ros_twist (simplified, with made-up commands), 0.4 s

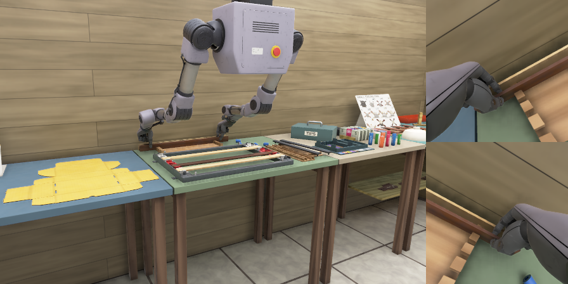R 626 -199 36, 9 18 -98, 100 0 9, 0, tips 15 38 123, 21 54 125, 5 43 72, -11 40 63, -27 38 58. L 621 263 36, 8 -17 -98, -100 -1 -8, 0, tips 15 -37 124, 21 -54 125, 5 -43 72, -11 -40 64, -27 -38 57. Base. Camera -1124 770 462, 86 -45 -22, -46 -89 0

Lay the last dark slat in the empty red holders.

right_twist: {linear: {x: -0.002, y: 0.001, z: 0.052}, angular: {x: 0.00, y: 0.01, z: 0.01}}
right_gripper: {position: 0.000}
right_thumb: {thumb_x: 0.001, thumb_y: 0.005, thumb_z: -0.002}
right_index: {index_x: 0.000, index_y: -0.004, index_z: -0.003}
right_middle: {middle_x: 0.000, middle_y: 0.000, middle_z: -0.011}
right_ring: {ring_x: 0.000, ring_y: 0.000, ring_z: -0.010}
right_little: {little_x: 0.000, little_y: 0.000, little_z: -0.006}
left_twist: {linear: {x: 0.000, y: -0.001, z: 0.051}, angular: {x: 0.00, y: 0.00, z: 0.00}}
left_gripper: {position: 0.000}
left_thumb: {thumb_x: 0.002, thumb_y: -0.010, thumb_z: -0.005}
left_index: {index_x: 0.000, index_y: 0.008, index_z: -0.007}
left_middle: {middle_x: 0.000, middle_y: 0.000, middle_z: -0.011}
left_ring: {ring_x: 0.000, ring_y: 0.000, ring_z: -0.008}
left_little: {little_x: 0.000, little_y: 0.000, little_z: -0.004}
cmd_vel: {linear: {x: 0.000, y: 0.000}, angular: {z: 0.000}}
